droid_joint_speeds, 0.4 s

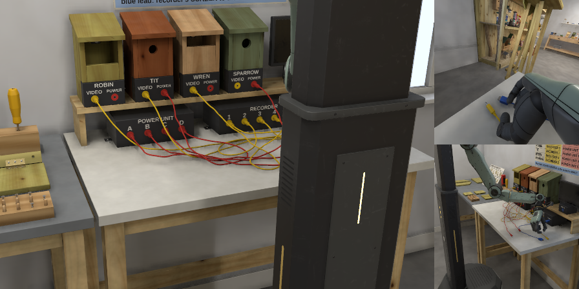R joints 35 22 66 -44 -90 132, 441 -459 36, 17 -41 -90, -93 -38 0, 13, tips 22 34 129, 23 79 131, 8 53 90, -13 48 80. Torso joints 734. Base. Camera -967 624 630, 86 -35 -36, -38 -93 1

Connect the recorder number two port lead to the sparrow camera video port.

[0.01, 0.03, -0.08, -0.01, 0.04, 0.05, 0.89, 0.000, 0.000, 0.000, 0.000, 0.000, 0.000, 0.000, 0.000, 0.000, 0.000, 0.000, 0.000, 0.000, 0.000, 0.000, 0.000]
